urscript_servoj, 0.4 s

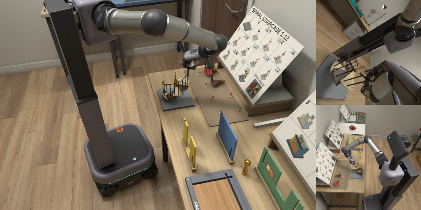R joints 144 67 6 89 150 91 31, 341 -336 181, 2 26 -97, -73 67 17, 0, tips 14 31 90, 16 42 91, 6 38 53, -9 36 47. Torso joints 831. Base. Camera -174 -1185 856, 29 69 -67, 90 -43 -5
servoj([2.5116, 1.1752, 0.1044, 1.5527, 2.6154, 1.5844, 0.5390])
rq_move(255)
set_thumb([0.014, 0.031, 0.090])
set_index([0.016, 0.042, 0.091])
set_middle([0.006, 0.038, 0.053])
set_ring([-0.009, 0.036, 0.047])
set_torso([0.831])
set_base([0.000, 0.000, 0.0000])

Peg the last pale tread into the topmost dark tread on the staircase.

servoj([2.4711, 1.1898, 0.1447, 1.5312, 2.6140, 1.5905, 0.5761])
set_thumb([0.015, 0.036, 0.088])
set_index([0.017, 0.037, 0.088])
set_ring([-0.009, 0.037, 0.047])
set_base([0.000, 0.000, -0.0001])
